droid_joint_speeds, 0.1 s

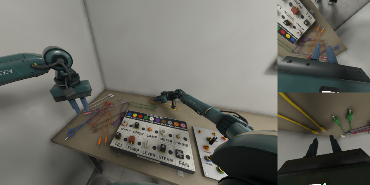R joints 40 50 -39 65 -83 40 -47, 637 -378 53, 69 41 -59, -51 86 0, 40. L joints 105 29 -92 95 -76 94 -114, 459 96 257, 0 0 -100, 0 100 0, 22. Torso joints 440. Base. Head -20 34. Camera 112 -30 536, 77 -28 -56, -34 -94 0

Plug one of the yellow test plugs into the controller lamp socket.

[0.04, -0.08, -0.01, -0.10, -0.01, 0.00, -0.04, 0.76, 0.00, 0.00, 0.00, 0.00, 0.00, 0.00, 0.00, 0.80, 0.000, 0.000, 0.000, 0.00, 0.00, 0.00]
